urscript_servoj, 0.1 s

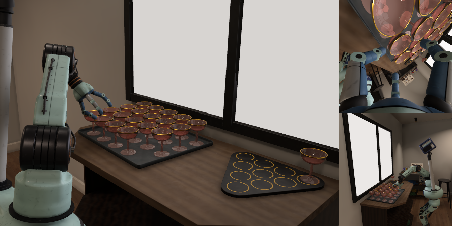R joints -60 49 55 -43 92 122, 411 437 159, 38 -52 -77, 45 -62 64, 95, tips 0 -32 147, 58 33 147, -58 33 147. Torso joints 254. Base. Camera -383 -818 581, 67 69 -28, 72 -70 2
servoj([-1.0505, 0.8601, 0.9596, -0.7557, 1.5988, 2.1229])
rq_move(85)
set_thumb([0.000, -0.032, 0.147])
set_index([0.058, 0.033, 0.147])
set_middle([-0.058, 0.033, 0.147])
set_torso([0.254])
set_base([0.000, 0.000, 0.0000])

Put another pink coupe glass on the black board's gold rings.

servoj([-1.0464, 0.8862, 0.9508, -0.7556, 1.5866, 2.1356])
rq_move(84)
set_index([0.057, 0.033, 0.147])
